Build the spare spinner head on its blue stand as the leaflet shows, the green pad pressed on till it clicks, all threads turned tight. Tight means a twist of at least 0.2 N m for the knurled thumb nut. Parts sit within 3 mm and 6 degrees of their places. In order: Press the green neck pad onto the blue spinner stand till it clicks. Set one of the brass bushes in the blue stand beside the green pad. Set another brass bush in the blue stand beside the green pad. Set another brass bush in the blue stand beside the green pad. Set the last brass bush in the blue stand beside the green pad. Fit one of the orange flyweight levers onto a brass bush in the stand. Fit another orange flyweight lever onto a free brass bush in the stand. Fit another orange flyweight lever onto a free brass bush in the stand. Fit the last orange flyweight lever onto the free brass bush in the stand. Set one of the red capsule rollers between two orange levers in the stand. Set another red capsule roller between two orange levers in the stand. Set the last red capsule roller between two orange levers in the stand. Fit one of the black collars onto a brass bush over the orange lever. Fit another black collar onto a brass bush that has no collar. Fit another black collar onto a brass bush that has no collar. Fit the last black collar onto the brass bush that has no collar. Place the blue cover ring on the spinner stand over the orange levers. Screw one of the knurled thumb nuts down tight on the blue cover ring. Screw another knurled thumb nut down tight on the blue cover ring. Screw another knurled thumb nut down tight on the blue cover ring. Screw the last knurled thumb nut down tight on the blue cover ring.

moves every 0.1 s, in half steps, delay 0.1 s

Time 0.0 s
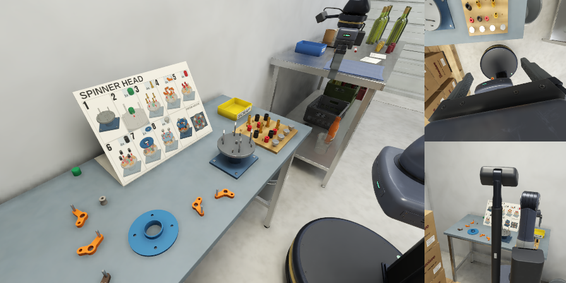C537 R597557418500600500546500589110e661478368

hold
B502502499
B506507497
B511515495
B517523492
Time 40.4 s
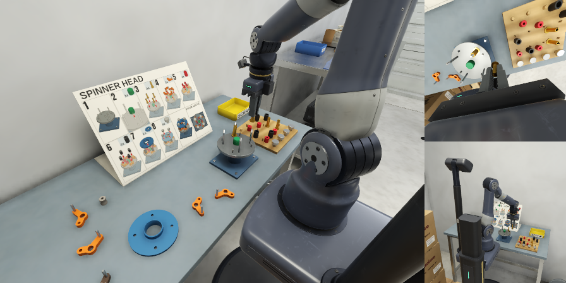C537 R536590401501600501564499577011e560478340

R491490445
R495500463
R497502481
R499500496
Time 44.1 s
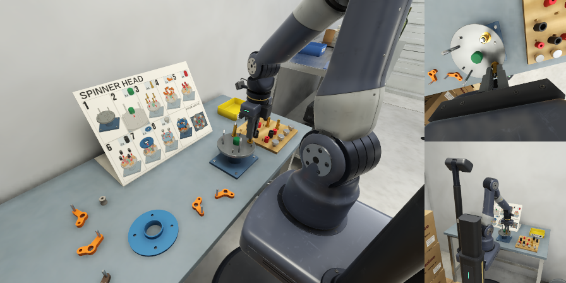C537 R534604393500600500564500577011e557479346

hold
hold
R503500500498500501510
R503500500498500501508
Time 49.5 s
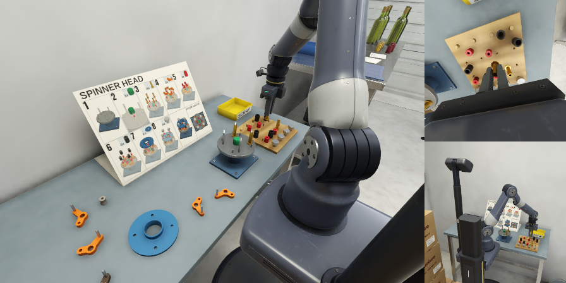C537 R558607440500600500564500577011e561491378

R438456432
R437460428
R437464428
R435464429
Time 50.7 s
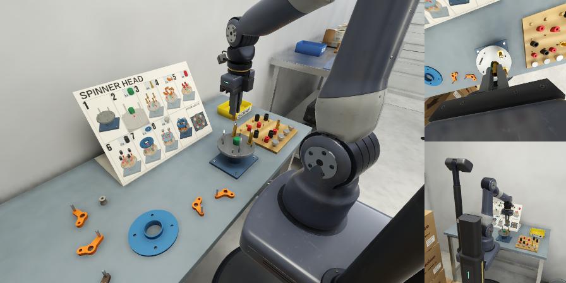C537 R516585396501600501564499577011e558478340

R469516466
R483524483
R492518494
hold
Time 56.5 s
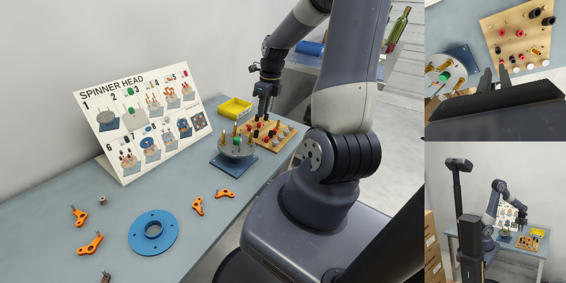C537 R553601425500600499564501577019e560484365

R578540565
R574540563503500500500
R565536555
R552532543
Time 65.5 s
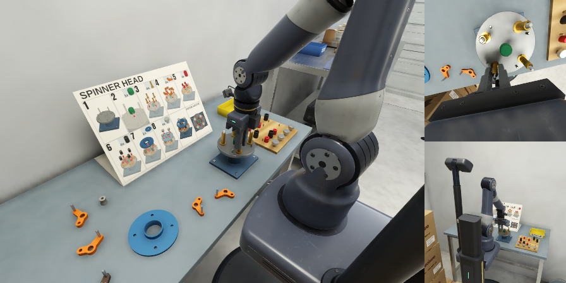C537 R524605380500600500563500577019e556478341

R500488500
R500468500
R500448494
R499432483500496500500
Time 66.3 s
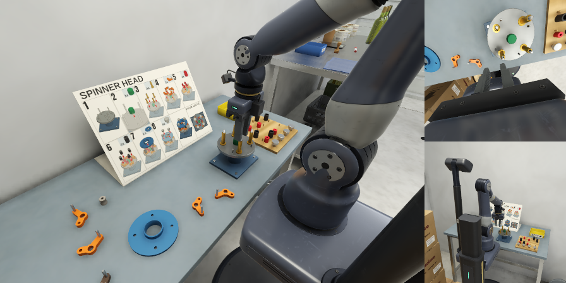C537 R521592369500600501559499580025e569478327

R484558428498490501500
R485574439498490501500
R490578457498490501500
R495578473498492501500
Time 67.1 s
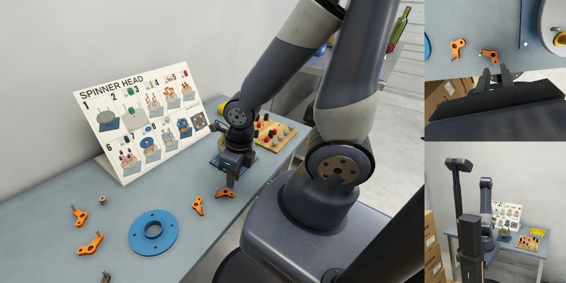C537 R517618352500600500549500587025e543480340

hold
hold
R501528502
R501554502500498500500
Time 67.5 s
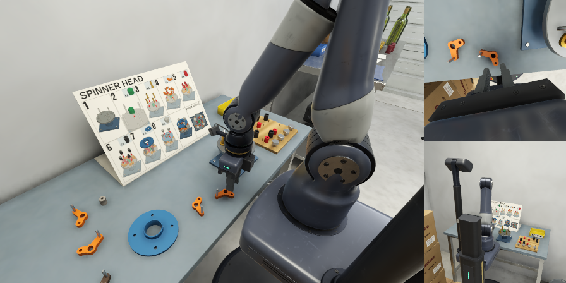C537 R517619352500600500550500587025e540481342

R501556502
R501540502
R503522500
hold
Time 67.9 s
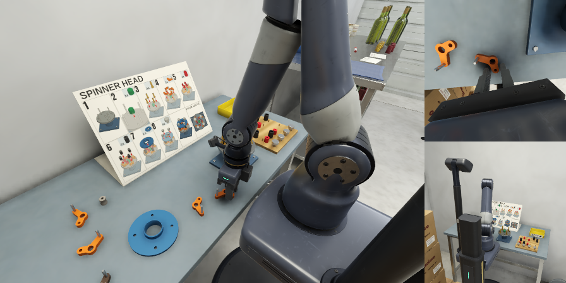C537 R517630352500600500549500587025e526488348

hold
R500498500501500502475
hold
R501500502
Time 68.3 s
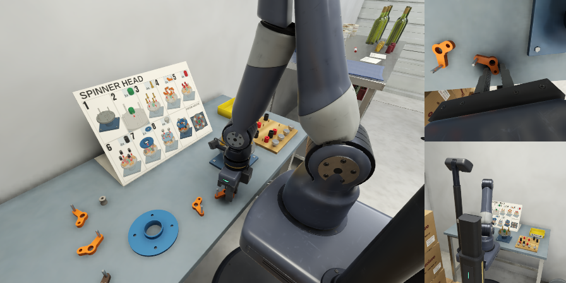C537 R517630352500600501549500587016e526487348

hold
hold
hold
R501478502500498500500
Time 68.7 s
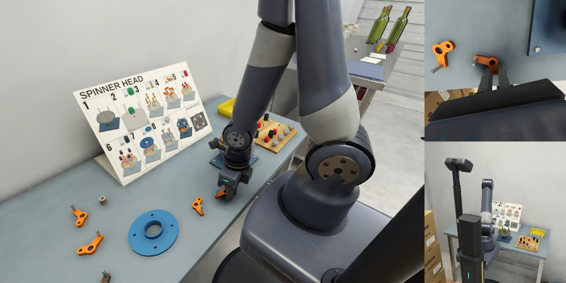C537 R517630352500600501549500587015e526487348

R503454503500494500500
R502432506500488500500
R503418513500482500500
R505410522500480500500
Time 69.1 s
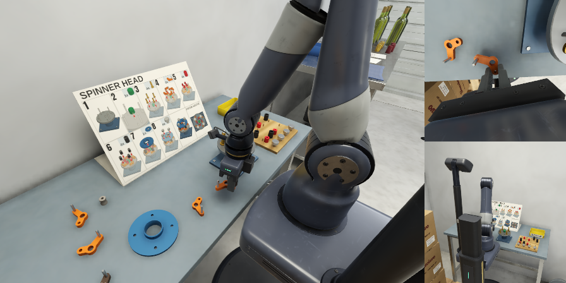C537 R518617354499600501541500591015e546480340

R507408533499478498500
R510418549499478498500
R512428563500478500500
R515442577502478499500
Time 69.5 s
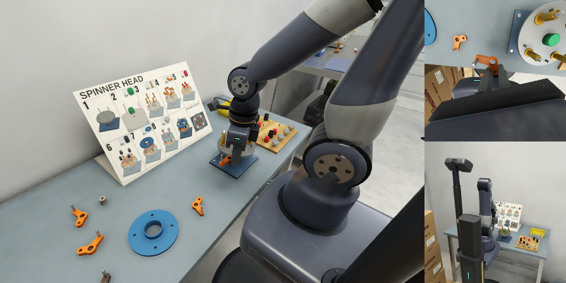C537 R519599364499600500526500597015e566478330

R515456586502478499500
R516470594502478499500
R516478596502478499500
R517484598502478499500
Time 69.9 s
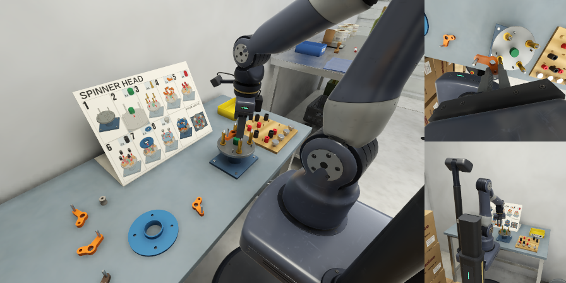C537 R523591383499600500509500600015e563478332

R517488595502478499500
R515500584500480500500
R512514571500484500500
R508524550502488499500
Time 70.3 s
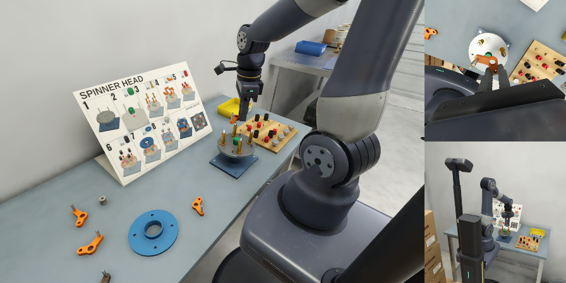C537 R526590400499600499494501600015e558478343

R503528526502494499500
R502520509
hold
hold
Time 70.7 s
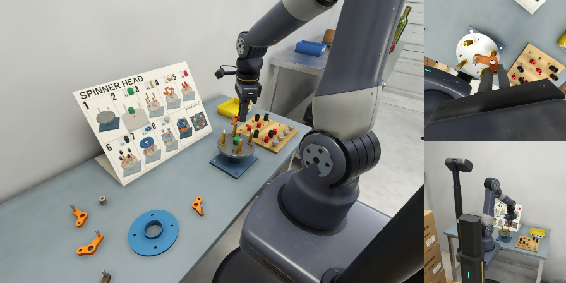C537 R527594404500600500492500600015e556479348

hold
R499512498500498506500
R499522498499496508500
R503522500501498507500
R503518500501500504500
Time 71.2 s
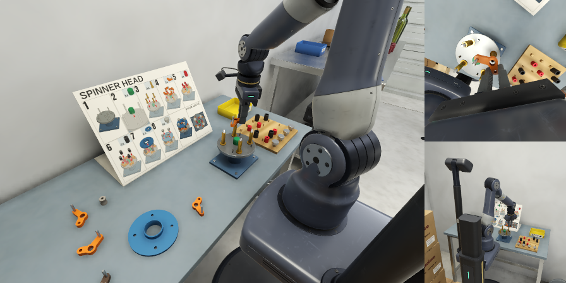C537 R527597404496600500490500600015e555480350

R503512500
R501508502
R500504500
R497504497
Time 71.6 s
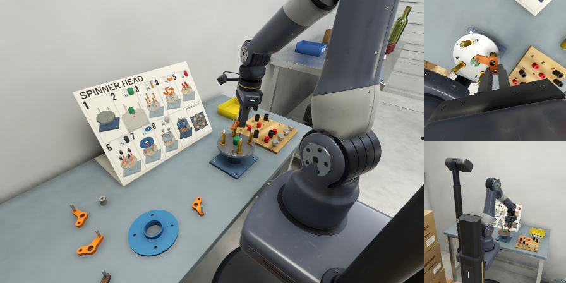C537 R527600404494600500490500600015e555480351

hold
R498504501500500497500
hold
hold
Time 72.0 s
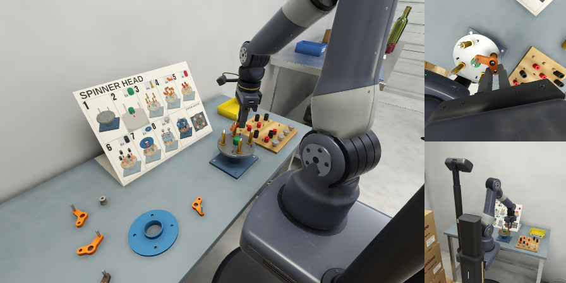C537 R527600404496600500490500600015e554480351

hold
R500522500500500497500
R502544499500500494500
R503544500
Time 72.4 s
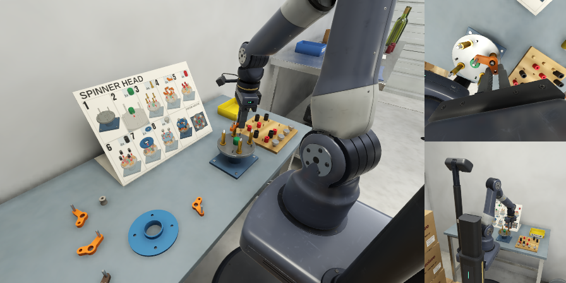C537 R527604404497600500490500600015e552481355

R503532500500500497500
R502518499
hold
hold
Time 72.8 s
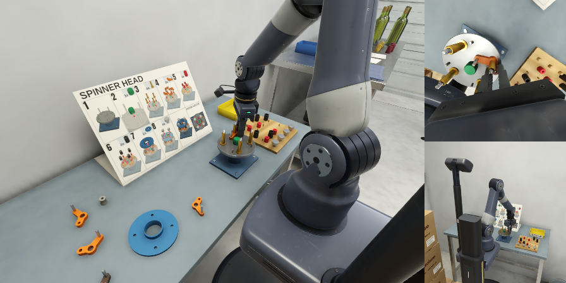C537 R527609404499600500490500600015e550483359

R500500500
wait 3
R502500499500500500510
R502500499500500500506
hold
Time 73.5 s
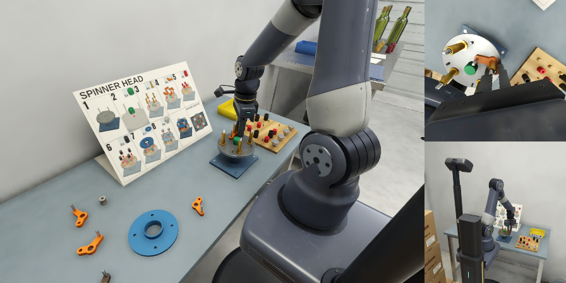C537 R527609404499600500490500600021e550483359

hold
R500490500
R500470500
R499446498
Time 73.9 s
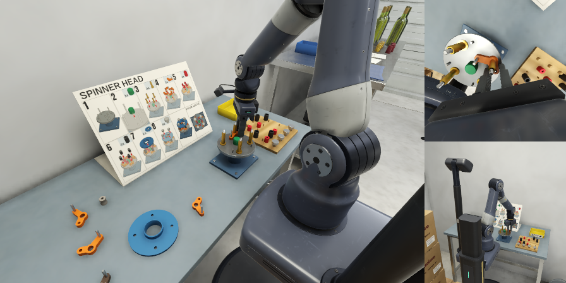C537 R527607404499600500490500600021e551482356

R496422495500498500500
R488408489
R478408477500498500500
R465422464500496500504
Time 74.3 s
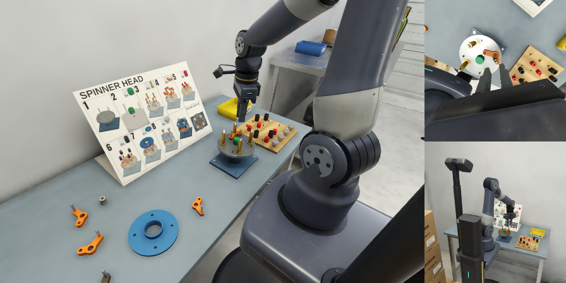C537 R524588401499600500489499599021e558478342

R446446449
R433476436497498500500
R429506431497498500500
R429524431500496500500
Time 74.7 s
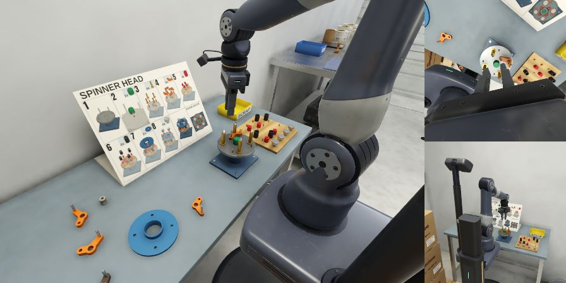C537 R511582389500600500487500599025e559478336

R428532430
R429532431498498501500
R429532434
R428532433498498501500
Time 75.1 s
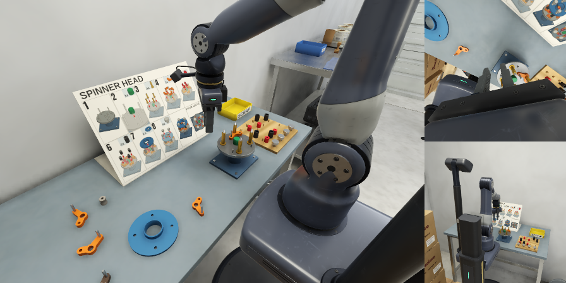C537 R495588374500600501485500599025e552479338

R426532431498496501500
R428532430
R428532430498498501500
R428534430498498501500
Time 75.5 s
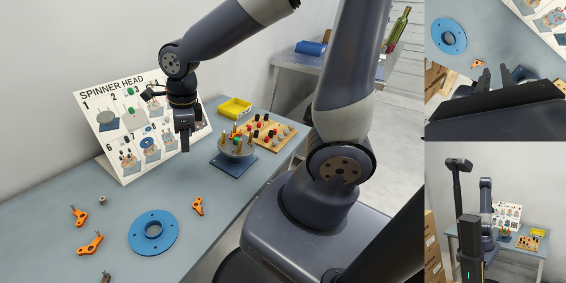C537 R479595359500600500483500599025e540481339

R428534433498496501500
R426532431
R428532430498498501500
R429532431498498501500
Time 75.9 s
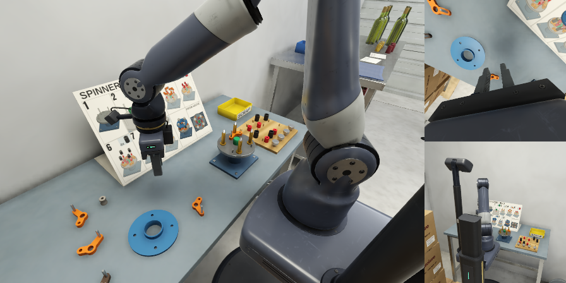C537 R463602344500600500481500598025e525486336

R429532431498498501500
R431530433498498501500
R429532431498496501500
R431530433
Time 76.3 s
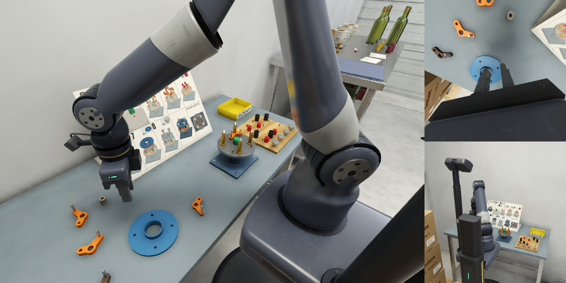C537 R447609329501600500479500598025e511494330

R431530433
R433528436501498502500
R441526442500496500500
R449520452
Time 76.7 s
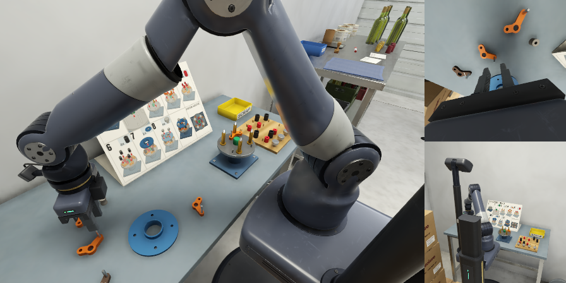C537 R433615315501600500477500597025e499505323

R462514464
R477510475
R491504489
hold
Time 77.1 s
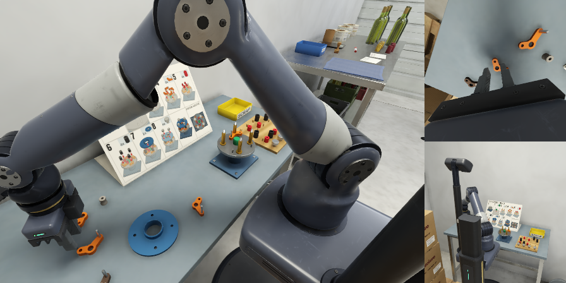C537 R426618310501600500477500597025e495510320

hold
hold
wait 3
R504498502
hold
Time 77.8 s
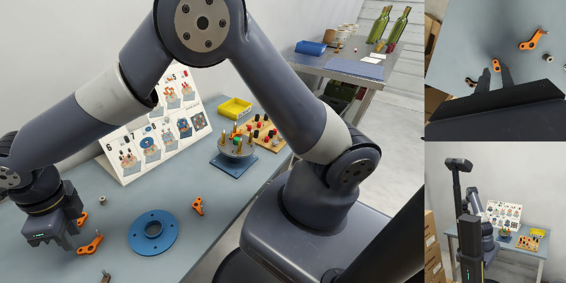C537 R427618310501600500477500597025e495510321

hold
hold
R503516500
R503536500
R503548500
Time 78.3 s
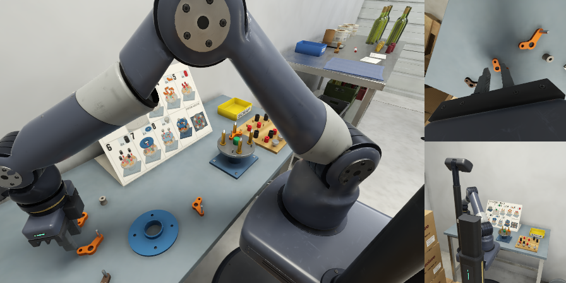C537 R427620310501600500477500597025e494512320

R503546500500498503500
R503536500
R501522502
R501512502
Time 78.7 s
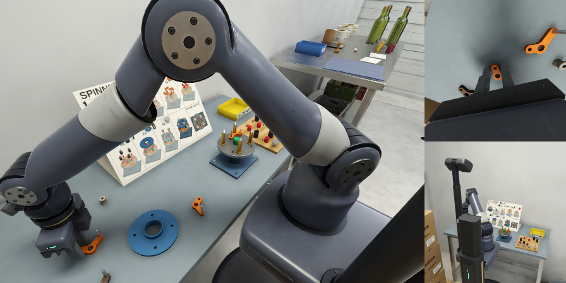C537 R427629310500600500476500597025e491515320

hold
hold
R503496500500500500475
R503498500
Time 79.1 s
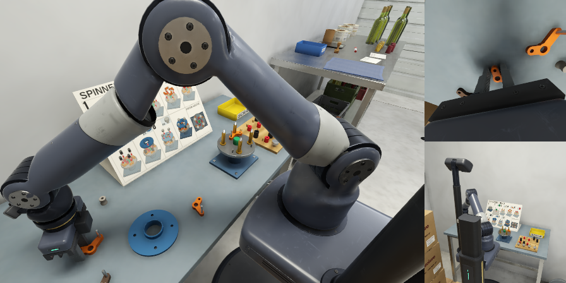C537 R427630310500600500476500597020e491516320

hold
hold
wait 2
R505478503
R512454508
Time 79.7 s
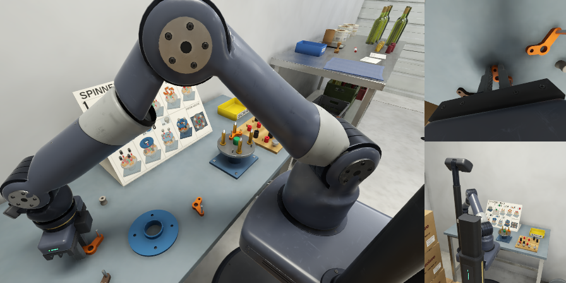C537 R427630310500600500476500597015e491515320

R528436521500502500500
R547434534500504500500
R563442547500504500500
R573452556500504500500
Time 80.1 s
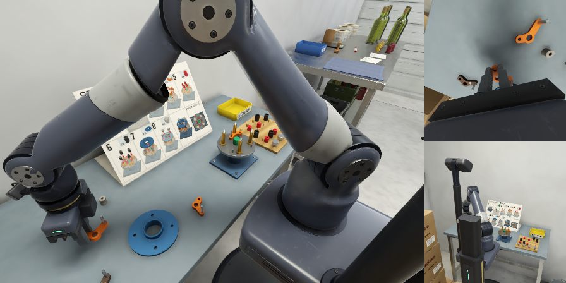C537 R434617315499600500477500597015e501503324

R577464561
R579472559502504499500
R580476561
R580476561500504497500
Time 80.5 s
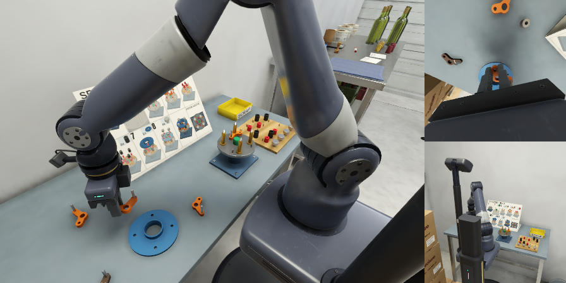C537 R451610328499600500480500598015e515492330

R580476564499504498500
R580476564500504500500
R581476562
R581474562502504499500
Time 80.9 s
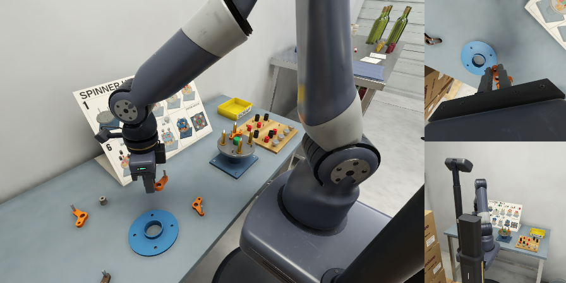C537 R468605341499600499483500599015e529485336

R580476561
R578476562502504499500
R578476562
R580476564500504500500
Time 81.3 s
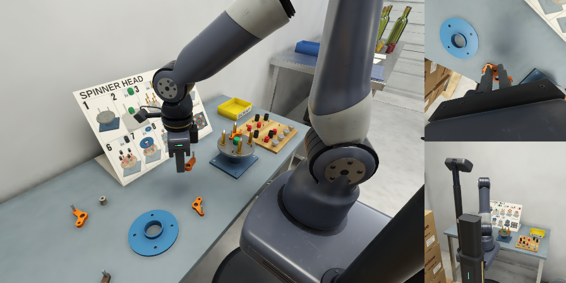C537 R485600354500600500485500599015e544480338

R580476564
R581476562502504499500
R580476561
R577478561502504499500
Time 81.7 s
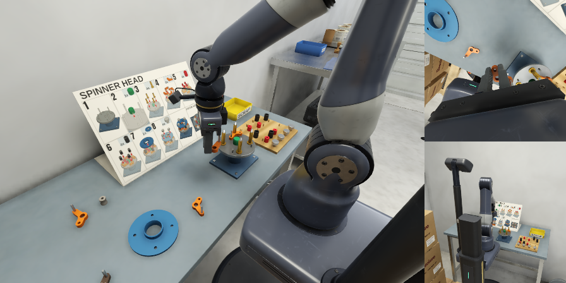C537 R503595367499600500488500599015e557478335

R572484557
R560492549500502497500
R544504536500502497500
R525516523502502499500
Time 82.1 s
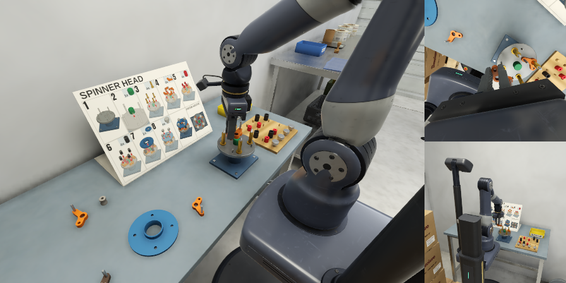C537 R517592378500600499490501600015e562478334

R512514511
hold
hold
hold
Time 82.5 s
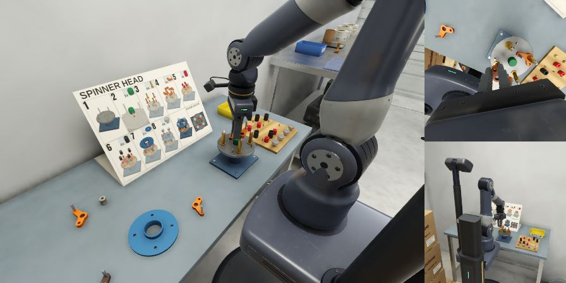C537 R519594380500600500491500600015e561478335

hold
hold
R498500501
hold
hold
R500500500
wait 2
R500510500500500497500
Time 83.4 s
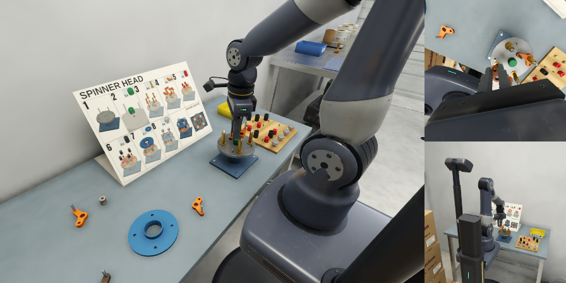C537 R519595380500600500491500600015e561478335

R500520500501498492500
R500520500
R500516500500500497500
R500512500
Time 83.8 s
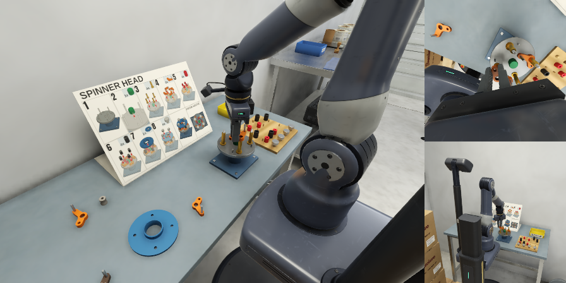C537 R519598380504600500490500599015e557478339

R499508498
R501504502
R504502505
R504504502
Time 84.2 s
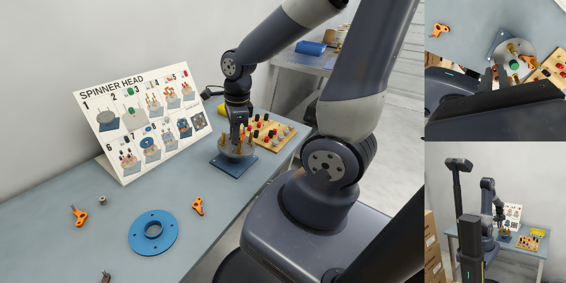C537 R519599380505600500490500600015e556478339

R503504497500500503500
hold
hold
hold
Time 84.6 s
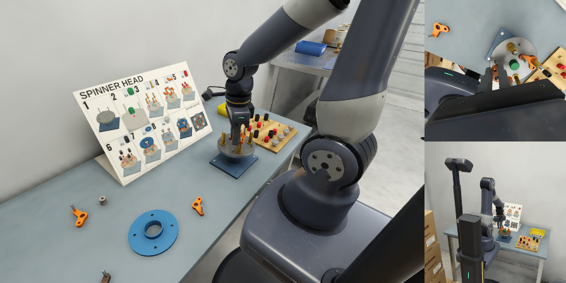C537 R519600380503600500490500600015e556478339

R500522500500500503500
R500542500500500506500
R498546501
R500532503500500503500
